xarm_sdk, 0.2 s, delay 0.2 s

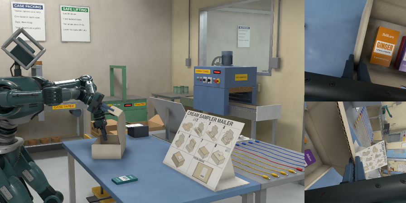R 557 -48 1049, 88 -1 -47, 47 0 88, 2. L 492 114 857, 25 0 -97, 0 -100 0, 9. Base. Camera 841 -1835 1327, -3 99 -13, 100 3 -1
right.set_servo_cartesian([557.3, -47.7, 1049.0, 118.0, 0.3, 89.8])
right.set_gripper_position(16)
left.set_servo_cartesian([492.3, 113.8, 856.5, 180.0, -14.7, 0.0])
left.set_gripper_position(69)
base.move(0.0, 0.0, 0.0)

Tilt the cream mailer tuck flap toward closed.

right.set_servo_cartesian([550.3, -48.0, 1049.2, 121.3, 0.4, 89.8])
right.set_gripper_position(295)
left.set_servo_cartesian([492.6, 113.8, 856.5, 180.0, -14.7, -0.1])
left.set_gripper_position(260)
base.move(0.0, -0.2, 0.0)
